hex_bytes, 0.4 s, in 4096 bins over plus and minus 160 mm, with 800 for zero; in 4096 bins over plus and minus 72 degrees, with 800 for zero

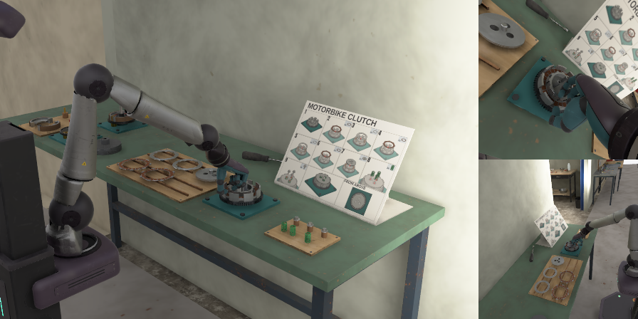R -25 745 1655, -1 100 -3, 71 3 70, 12, tips 18 28 107, 18 64 107, 6 45 63, -10 43 56, -22 42 51. Base. Camera 787, 0 36 93, 100 0 0

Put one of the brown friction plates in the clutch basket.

7F97FB7C8800800800DE680080D7EF800800800800800800800800800800800800800800800
